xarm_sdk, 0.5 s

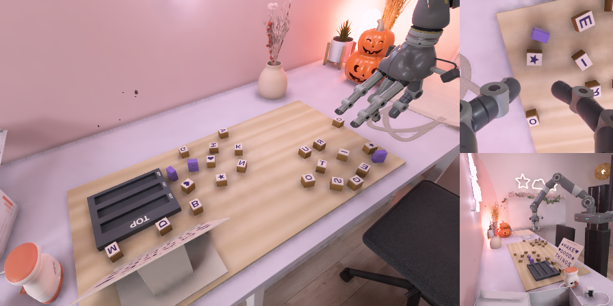R 430 -437 146, 2 4 -100, 35 93 4, 34, tips 0 -30 176, 30 124 157, 0 27 178, -30 124 157. Base. Camera 244 214 510, 61 -44 -66, -62 -78 -5
arm.set_servo_cartesian([429.9, -436.6, 146.5, 177.6, 0.1, 159.2])
arm.set_gripper_position(188)
arm.move_thumb(0.0, -29.9, 175.9)
arm.move_index(30.3, 124.4, 157.0)
arm.move_middle(0.0, 27.0, 178.0)
arm.move_ring(-30.3, 124.4, 157.0)
base.move(0.0, 0.0, 0.0)

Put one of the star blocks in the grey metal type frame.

arm.set_servo_cartesian([430.2, -436.7, 104.9, 177.6, 0.2, 159.2])
arm.set_gripper_position(190)
arm.move_thumb(0.0, -30.4, 175.7)
arm.move_index(30.3, 124.7, 156.7)
arm.move_middle(0.0, 27.3, 177.8)
arm.move_ring(-30.3, 124.7, 156.6)
base.move(0.1, 0.0, 0.0)
